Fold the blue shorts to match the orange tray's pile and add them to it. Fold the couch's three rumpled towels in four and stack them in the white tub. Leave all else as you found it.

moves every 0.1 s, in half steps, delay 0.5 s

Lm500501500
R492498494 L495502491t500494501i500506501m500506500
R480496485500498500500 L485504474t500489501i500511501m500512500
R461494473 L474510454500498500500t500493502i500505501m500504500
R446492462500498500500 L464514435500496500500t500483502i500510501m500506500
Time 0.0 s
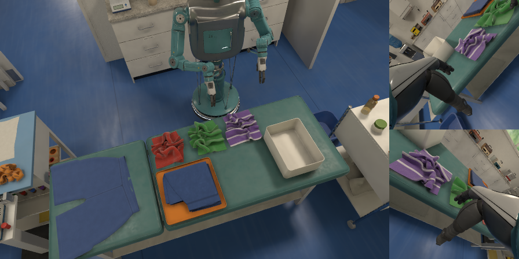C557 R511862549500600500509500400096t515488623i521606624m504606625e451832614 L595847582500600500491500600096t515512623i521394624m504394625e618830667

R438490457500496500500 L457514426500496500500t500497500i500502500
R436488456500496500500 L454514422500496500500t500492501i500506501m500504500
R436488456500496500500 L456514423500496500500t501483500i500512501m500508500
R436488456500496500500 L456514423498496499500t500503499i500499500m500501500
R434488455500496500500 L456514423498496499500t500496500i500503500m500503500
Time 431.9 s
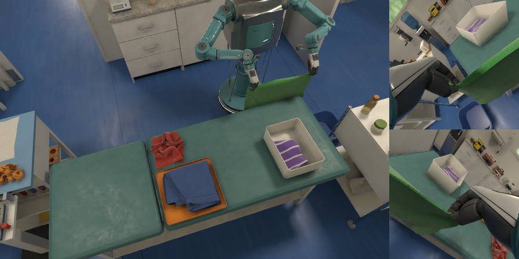C557 R578836544499600501528501404000t512545622i522552625m503555625e499784581 L676837570500600500473500596001t508458622i517443625m504441625e712804652

R511516453496500500500 L515516448494500498500e486498472
R511516453494500500500 L518516447
R513516453e526502489 L518514447494500498500
R513516453494500498500 L515516448
R511516453494500500500 L515516448494498498500
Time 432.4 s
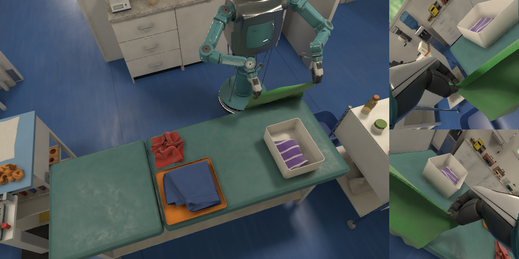C557 R582841531500600499528499404000t512545622i522552625m503555625e505787579 L680841556500600499473501596001t508458622i517443625m504441625e707805644

R510516454494500500500 L518516447493498497500
R510516454494502498500 L518516447493500497500
R510516456493502497500 L517514449493500497500
R510516456492500499500 L517516449493500497500
R509516458492500499500 L516516450493500497500
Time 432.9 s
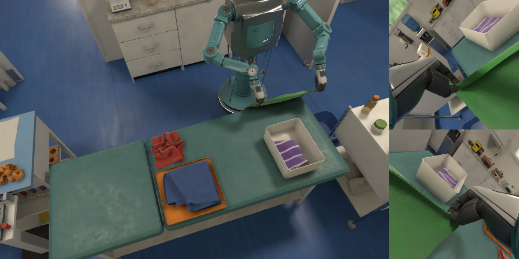C557 R585846519501600495528495404000t512545622i522552625m503555625e512788577 L684846542501600496473504596001t508458622i517443625m504441625e702805636

R507516462494500500500 L515514454493500497500
R507514468494500500500 L514512462
R504508476 L511508470496498498500
R501506481496500498500 L509506480496498498500
L505500487
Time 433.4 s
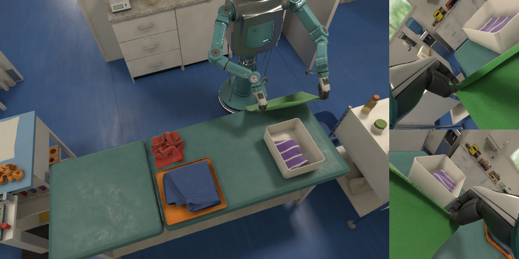C557 R589851508503599490527490404000t512545622i522552625m503555625e520791575 L688851529503599490473510596001t508458622i517443625m504441625e694804628

L504498495498500499500
hold
hold
hold
hold
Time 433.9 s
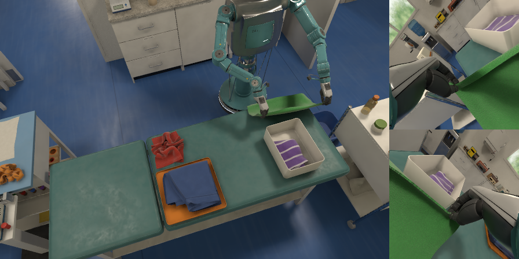C557 R590853502504599487528487405000t512545622i522552625m503555625e524793575 L690853522504599487473513595001t508458622i517443625m504441625e689803624

hold
hold
hold
R497512503496502500500 L501510503496500498500
R497524512492502499500 L501524509492500499500
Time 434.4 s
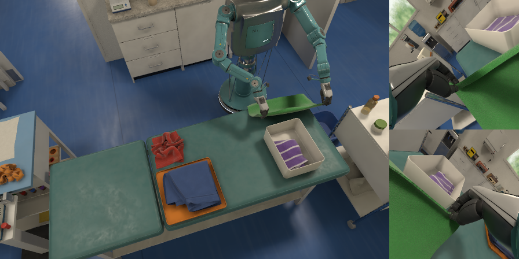C557 R590853502504599487528486405000t512545622i522552625m503555625e524793575 L690853522504599487473514595001t508458622i517443625m504441625e689803624

R494534524488500497500e482522512 L499536519488500497500
R493536532486500496500 L497536529484500496500m500511495
R492528540484500496500 L495528539484498496500
R490514546484500496500 L492514544484498496500e528534557
R485506550484500496500 L487506551484500496500
R481506555484500496500 L484504554484500496500i503521491
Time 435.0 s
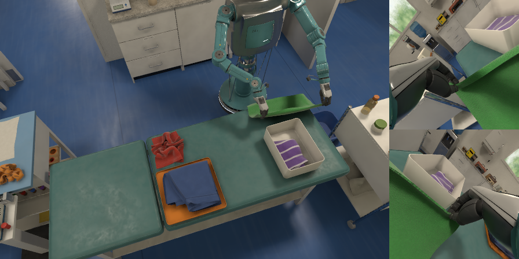C557 R590857504505598483527482405000t512545622i522552625m503555625e522796577 L690857523505598483473517595001t508458622i517443625m504441625e690807627

R481506555483500495500 L486504555483500495500
R484508554481500494500e465522531 L486508555481500494500
R485514552480502496500e472522531 L487514553479500493500
R485518552478500495500e475526533 L487516551479498493500
R485520552479500493500 L485518550479500493500
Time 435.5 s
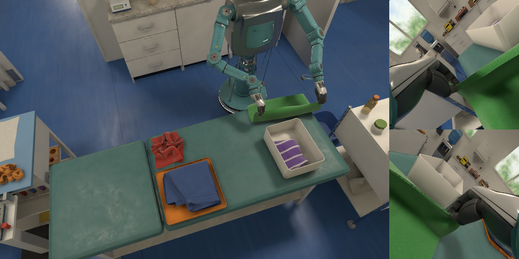C557 R588862515508595470526469409000t512545622i522552625m503555625e512803583 L687862534509595470474531591001t508458622i517442625m504441625e696816642

R483522551479500493500 L486520548479500493500
R484524548481500494500 L487524547478500495500
R485526546480500496500 L488526545478498495500t511474488e466532560
R485530546478500495500 L489530543479498493500
R488534545479500493500 L489534543479500493500
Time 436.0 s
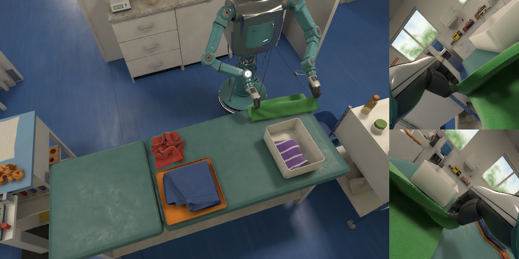C557 R584864528512588455524453415000t512545622i522552625m503555625e506809590 L684864546513588455476547585001t507457622i517442625m503441625e696824657

R489536543481500494500 L489538543481500494500
R487536540481500494500e509526525 L489538541482500492500
R489534537483500495500 L491534533483500493500i503522490
R490530528486500496500 L493530527484500496500
R493524521490500498500 L494522519488500497500
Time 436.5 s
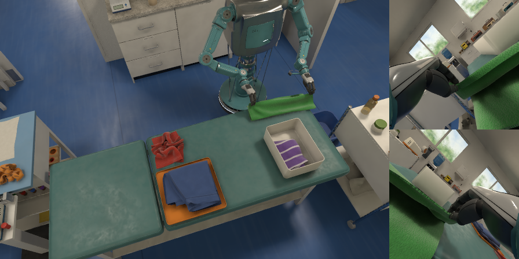C557 R580871541517576438521435427000t512545622i522552624m503555625e502818602 L680870558518576438478565573001t507457622i517442625m503441625e686834676

R496518514494500500500 L496516516493500497500
R497510507
R499502502498500499500
hold
R500500500
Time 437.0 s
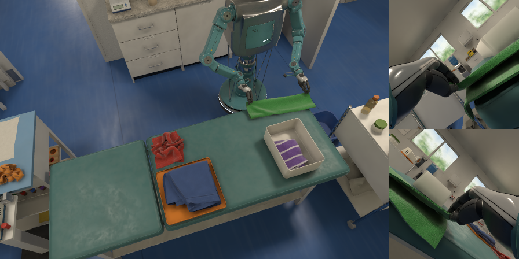C557 R578879550520565427518424437000t512545622i522552624m503555625e505824608 L677879567521565427482576563000t509457622i520442626m504441625e681836681

L500500500
R499502502504500502500 L500502500502500501500
R498506506510500502500 L499506502504500502500
R495508507510500502500t506522489i498484492m502490495 L499508502506500502500t509477489i499520491m501511495
R496510509t504511495i499492496m501495497 L499510502506500502500t508488496i500513495m501508497
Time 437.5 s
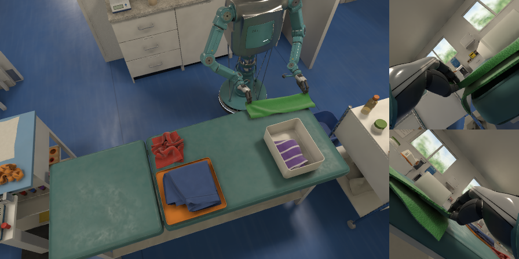C557 R578880551521563426518423439000t512545622i522551624m503555625e506825609 L677880568521564426483577561000t509457622i520442626m504441625e681836681

R496508509496500498500t503495501i499504500m501502500 L499508502502500501500t507504501i502502499m500502499
R496504509488500497500t503489502i500508501m500504500 L500504504494500498500t508508503i503499500m500501500
R499502508484500496500t504487503i499509501m501504500 L500500506488500497500t507511502i502496500m500498499
R500500506484500496500t504488502i499508501m501504500 L498498506488500497500t505509501m500497500
R498498504t501493501m500504500 L498498506493500497500t502507500i501495500m500496500
R500498506500500500500t499497500 L498496506t499503500i500498500
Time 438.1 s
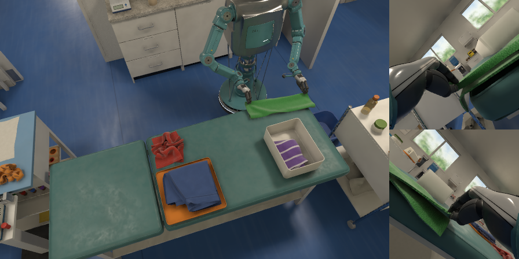C557 R577882553520567429518426435000t512545622i522552624m504556625e505825609 L677882569520566428481575564001t508457622i518442625m504440626e681836681

R500498506504500500500t499498500i500502500m500503500 L497496507502500501500t499502500i500497500m500496500
R500498506504500500500 L497496507t499501500
R498498506504500502500t500497500i501503500m500504500 L497498507502500501500t499502500i500497500m500497500
R497498507504500502500 L500498506502500501500m500498500
R497500507t500496500i500504500m500504500 L499496508t500503500i500497500m500497500
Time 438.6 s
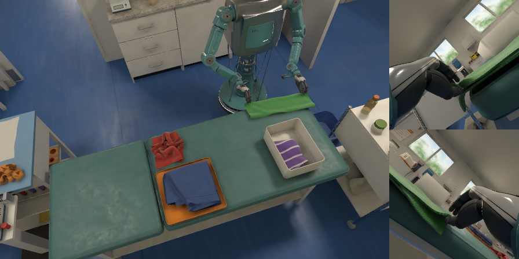C557 R576882554522559422516419443018t516530625i521563626m504562625e506827611 L677882570522560423483580558017t517470624i522437625m504438625e681836681

R497502507 L497496512t500503500
R499504508t500496500i500504500m500503500 L496496514t500504500i500496500m500497500
R499504508 L496494514
R499504508t500497500i500503500m500503500 L495494511m500498500
R497504507 L495496511t500501500
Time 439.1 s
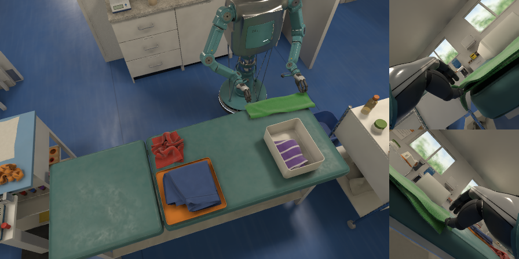C557 R576882556521562425517422440024t515527625i521566626m504567625e505826611 L676881572521562424483579559023t515472624i521434625m504434625e681836684

R498504506t500497500i500503500m500503500 L496496514t500502500i500499500m500498500
R498506504 L496490516
R500508504498500499500t500497500i500503500m500503500 L496488516502500501500i500498500
R500508504 L496488516m500499500
R498508504t500497500i500502500m500503500 L496488514502500501500t500502500m500499500
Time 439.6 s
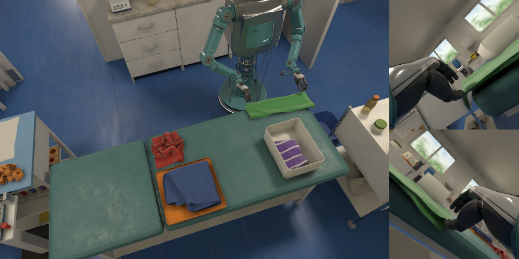C557 R575883558521562425517422440034t515523625i521571626m504571625e504827612 L675880575521562425483578560031t515476624i522430625m504430625e682835687

R498508504498500499500 L496488516502500501500m500499500
R498508504 L496486516504500502500t500501500
R498508504 L496486516
R499506502 L495490511
hold
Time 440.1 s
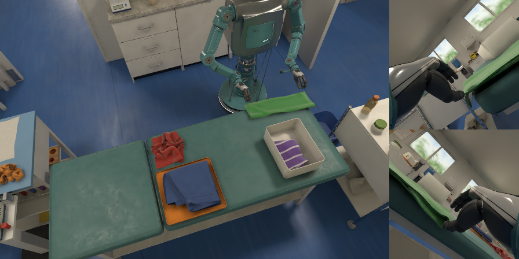C557 R575884560522561424516421441041t515519625i521575626m504575625e505828613 L674877579521563425482578560035t515478624i522428625m504428625e682834692

R500502500
hold
hold
R506502500497502501500t500498500i500502500m500501500 L494494493506504500500t500503500i500497500m500497500
R514504502497506501500t500497500i500503500m500503500e522510499 L487484484513510501500t500507500i500493500m500493500
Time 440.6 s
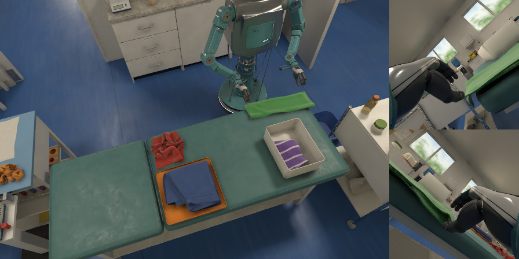C557 R575886560522561424516420442044t515518625i521576626m504577625e506829614 L673874583521565426482576562037t515479624i522428625m504427625e683833696

R521506502498512499500 L480474476519516501500
R527508503500514500500 L472466469523520503500
R526510505500516500500 L465464464523524503500
R524508504498516499500 L462466462524526504500
R523506501498516499500 L463470463526524505500
R521506502497514501500 L462474462527524503500
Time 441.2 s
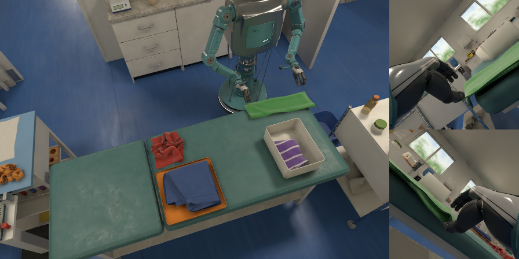C557 R577887561520560422515420442047t515516625i521578626m504578625e510831614 L671872581517569430484572567045t515483624i522423625m504423625e684833695

R518506503497514501500 L459476463526526500500
R517506501496512500500 L457478463525526497500
R516504498496512500500 L458478461523526497500
R516504498496512500500 L455478457523526497500
R514504497496512500500 L452478458524526495500
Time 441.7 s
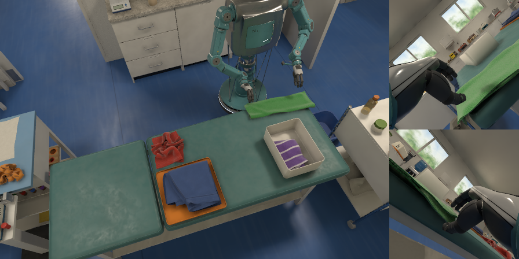C557 R583889561509559419506419442049t515515625i521579626m504580625e522836618 L661864572502583444499556583050t515486624i522421625m504420625e698826679

R514502497496512500500 L451480458524526495500
R512502496496512500500 L451482458523526497500
R509502495496510500500 L454484459523526497500
R507502494496510498500 L455486464522526494500
R505500493496508498500 L456486466520526493500
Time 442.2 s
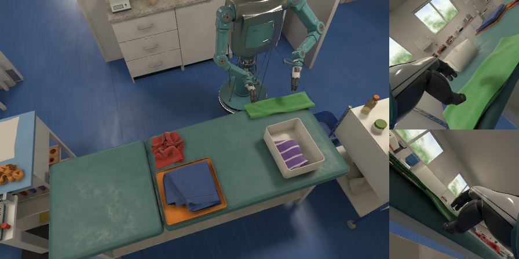C557 R587890561499555417500417445049t515515625i521579626m504580625e533838621 L649859562494593464521536591050t515486624i522421625m504420625e704816655

R502500490497504501500 L457488467519526491500e464452426
R500500485497502501500 L459490468517528490500
R499500482 L460490470517528490500
R500500480498500499500 L463492474517526490500
R498500480 L468492478515524489500
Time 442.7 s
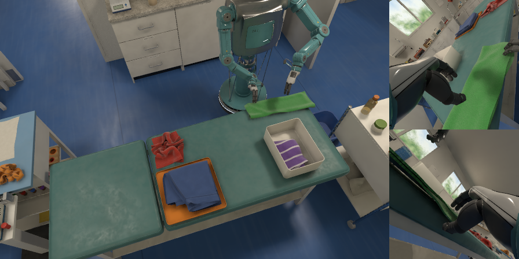C557 R589891560491552415494414449049t515515625i521579626m504580625e542839623 L636855552494599485544516588050t515486624i522421625m504420625e698805633

R497500481497500501500 L473496482513522490500
R497498486 L479498487508516492500
R498498490 L485498489506510496500
L493498495503506499500
hold
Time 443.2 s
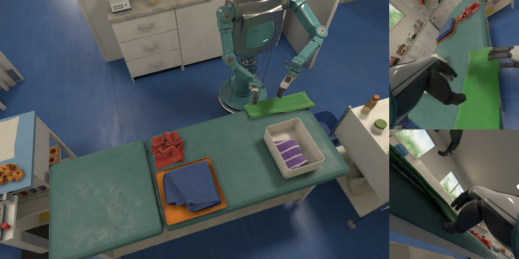C557 R589890555490550414494413451049t515515625i521579626m504580625e545838621 L627852545502600502565497576050t515486624i522421625m504420625e685796617

L500502500
hold
hold
hold
R500498500503500499500t500503500i500497500m500497500
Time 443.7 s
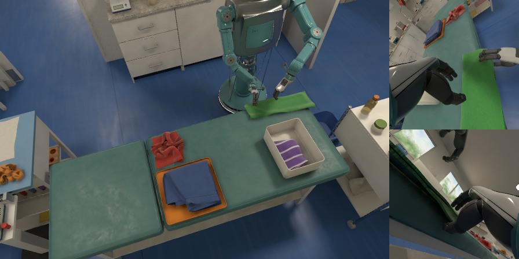C557 R588890552489549413494413451049t515515625i521579626m504580625e546837620 L623852543507599507573490568050t515486624i522421625m504420625e678794613

R500496500t501506499i500496499m500498499
R498494499504500500500t501516498i500490499m500495499
R499494502504500500500t500504500i500496500m500496500
R499492502504500500500t500502500i500497500m500496500
R500492500504500500500t500500501i500497501m500496501
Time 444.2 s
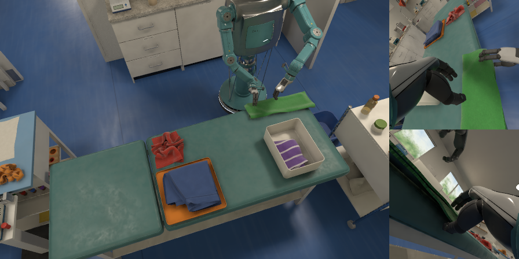C557 R588890552490550414494413451048t515515625i521578626m504579625e545837620 L623852543507600507573490568050t515486624i522421625m504420625e678794613

R500492500504500500500i500497500m500496500
R500494500505500498500t500503500i500495500m500495500
R500494500505500498500t500503500m500495500
R500492500506498500500t500507499i500494499m500498500
R500492500506500500500t501517496i499489497m500496499
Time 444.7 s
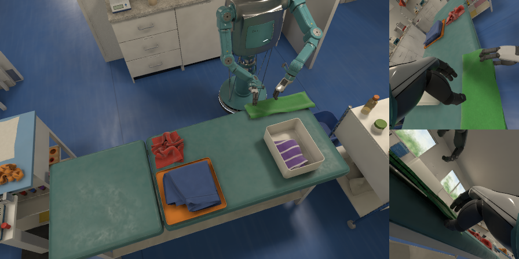C557 R588888553490553416494415447033t515524624i521571625m504573625e540837619 L623852543507600507573490568050t515486624i522421625m504420625e678794613

R500494500505500498500t500503500i500496500m500496500
R500494500504500500500t500500501m500496500
R500494500506500500500t499498502i501500502m500496501
R500494500507500499500i500498500m500495500
R500494500507500499500t500504500i500495500m500495500
